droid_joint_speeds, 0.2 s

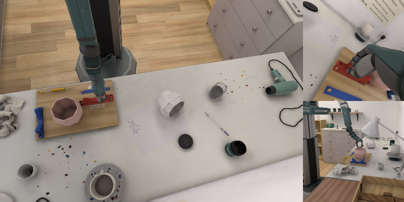R joints -13 84 84 -26 7, 608 150 91, 0 7 -100, 99 14 1, 13, tips 15 31 123, 20 60 125, 4 59 123. Torso joints 904. Base. Camera 959 308 891, -40 9 -91, -5 99 12

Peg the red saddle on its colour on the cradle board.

[0.00, 0.00, 0.00, 0.00, 0.00, 1.00, 0.000, 0.000, 0.000, 0.000, 0.000, 0.000, 0.000, 0.000, 0.000, 0.000, 0.000, 0.000, 0.00]
